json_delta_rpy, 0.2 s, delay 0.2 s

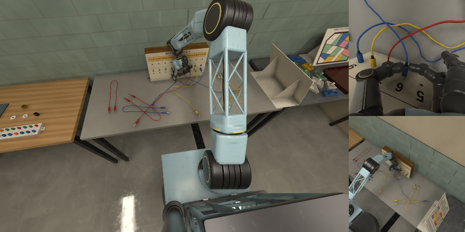R 840 -10 79, 8 -30 -95, -14 94 -31, 8, tips 0 -18 156, 30 94 176, 0 13 160, -30 106 172. Base. Camera 8 193 781, 52 -8 -85, -14 -99 0

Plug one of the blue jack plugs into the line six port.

{"arm": {"position": {"x": -2.0, "y": -0.3, "z": -2.9}, "rotation": {"roll": 0.4, "pitch": -2.0, "yaw": 1.5}, "grip": 0.07, "thumb": {"thumb_x": 0.0, "thumb_y": -1.5, "thumb_z": 0.4}, "middle": {"middle_x": 0.0, "middle_y": 2.0, "middle_z": 1.4}}}
